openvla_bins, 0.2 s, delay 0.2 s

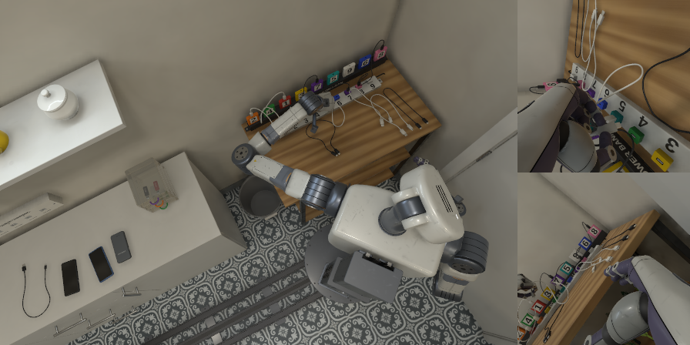R 667 -7 1412, -91 -34 22, 39 -89 23, 96, tips 15 -12 123, 21 106 124, 4 106 125, -13 107 122, -28 104 102. L 268 -292 1455, -16 -16 97, -98 12 -14, 2, tips 18 -34 106, 18 -58 108, 7 -45 63, -10 -43 56, -22 -42 51. Base. Camera 2256, -13 -31 -94

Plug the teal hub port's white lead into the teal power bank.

128 128 128 128 128 128 255 128 128 128 128 128 128 128 128 128 128 128 128 128 128 128 146 92 128 156 122 110 0 128 128 128 128 128 128 128 128 128 128 128 128 128 128 128 128 128 128
